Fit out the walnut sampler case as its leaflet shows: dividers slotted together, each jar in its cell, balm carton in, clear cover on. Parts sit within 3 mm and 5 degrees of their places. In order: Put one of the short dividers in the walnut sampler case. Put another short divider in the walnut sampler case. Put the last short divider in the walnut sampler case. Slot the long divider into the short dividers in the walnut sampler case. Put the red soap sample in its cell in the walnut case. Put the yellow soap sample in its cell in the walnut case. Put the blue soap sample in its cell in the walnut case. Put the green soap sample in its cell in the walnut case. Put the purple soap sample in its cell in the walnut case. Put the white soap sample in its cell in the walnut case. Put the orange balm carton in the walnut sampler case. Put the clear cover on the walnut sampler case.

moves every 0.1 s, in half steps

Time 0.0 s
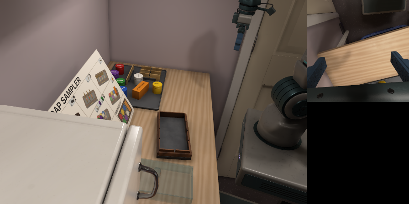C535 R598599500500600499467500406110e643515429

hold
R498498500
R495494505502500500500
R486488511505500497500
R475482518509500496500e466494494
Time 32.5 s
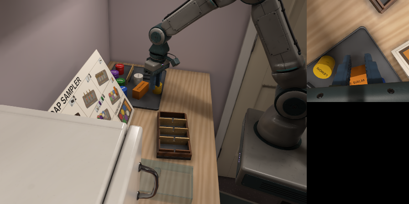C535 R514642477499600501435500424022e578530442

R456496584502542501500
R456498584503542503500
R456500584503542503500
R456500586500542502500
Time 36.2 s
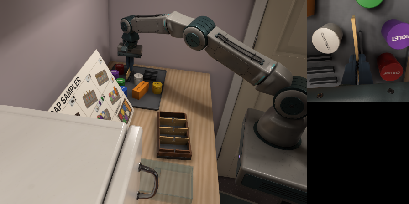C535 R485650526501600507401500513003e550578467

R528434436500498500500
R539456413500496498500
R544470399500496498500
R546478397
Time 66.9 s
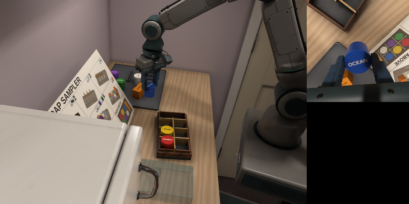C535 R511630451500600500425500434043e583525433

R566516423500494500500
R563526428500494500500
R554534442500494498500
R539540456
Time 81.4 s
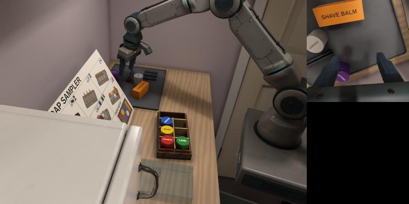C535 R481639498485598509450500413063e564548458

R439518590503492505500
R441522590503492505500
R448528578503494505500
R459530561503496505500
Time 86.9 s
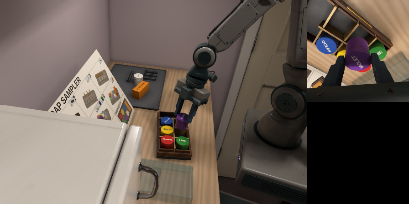C535 R540639420483597483569500428044e608516432

R506510490
hold
hold
hold
R498510500
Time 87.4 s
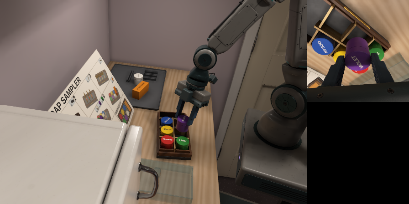C535 R540640419483597483570499428044e607516432

R500522500e481508523
R500528500e477510526
R500526500
R500528500
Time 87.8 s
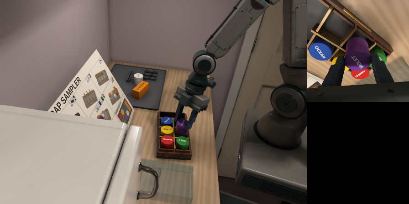C535 R540645419483597483570499428044e602518437

R500530500
R500532500
R500530500
R500524500
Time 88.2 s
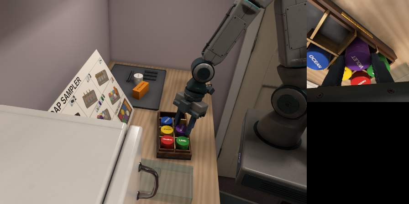C535 R540652419483597483570499428044e596521440

R500514500
R500506500
hold
hold
R500500500
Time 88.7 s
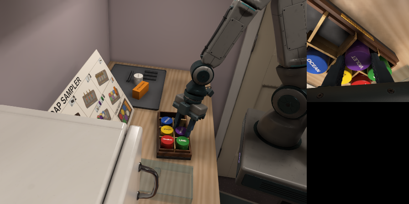C535 R540654419483597483570499428044e594522441

hold
hold
hold
R500500500500500500514
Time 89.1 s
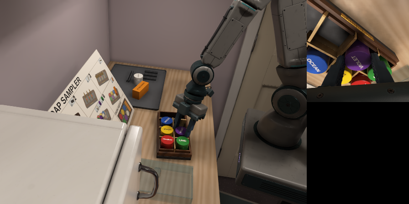C535 R540654419483597483570499428046e594521440

R500500500500500500513
hold
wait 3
R497480507
R494462518502498500500
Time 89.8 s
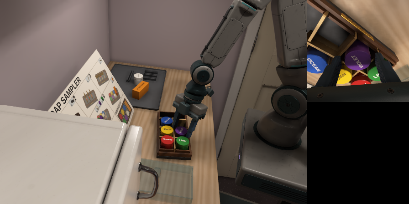C535 R540652419483597483570499428057e595521440

R480456548503494497500
R465464578505494495500
R455474599505494495500
R454482603505492495506
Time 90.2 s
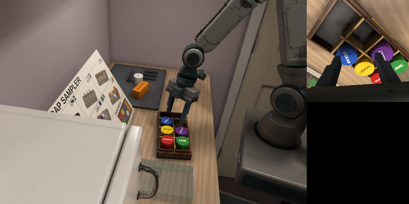C535 R533644434487598485573499431057e599521444

R454486603505492497500
R452492603507494496500
R452494603507494494500
R452496603507492494500
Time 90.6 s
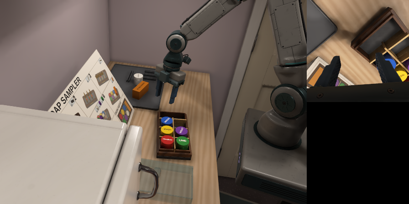C535 R525642453490599488576500435059e594526454

R454498605505492497500
R454498605505494497500
R453500605507494496500
R452502603507494496500
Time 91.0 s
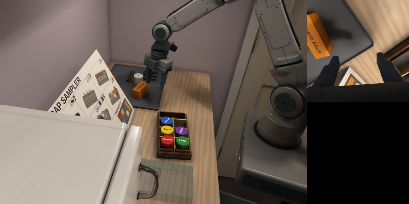C535 R515642475494599491579499439063e587534465

R452506603507494496500
R452508603507492496500
R452510603507492496500
R454514601507492496500
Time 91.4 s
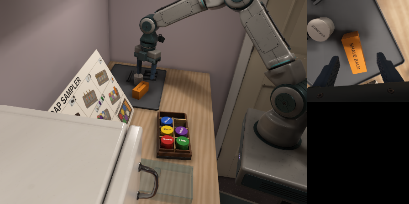C535 R503643500498600496583499444063e578547474

R459518590506494499500
R467520571506496499500
R478520546506496499500
R487520525
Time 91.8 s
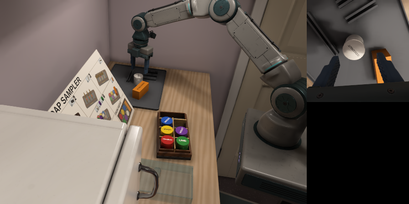C535 R496647516501600500585499448063e570560479

R494512512
hold
hold
hold
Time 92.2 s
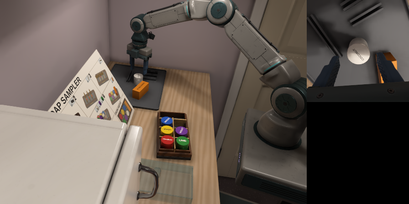C535 R495649517500600500585500448063e569562480

R500514498
R500528498
R500536498
R500532500
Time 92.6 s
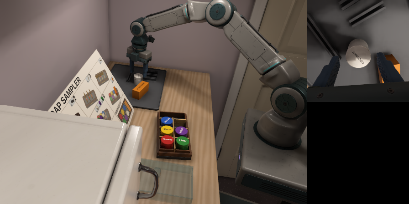C535 R495654517500600500585500448063e569564481

R502522500
R502510500
R500502500
hold
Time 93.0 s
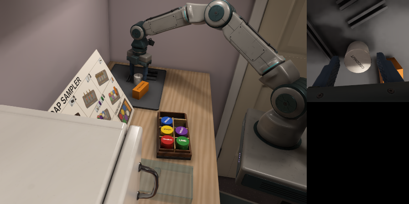C535 R495657517500600500585500448063e568565481

R500500500500500500476
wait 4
R500500500500500500494
hold
hold
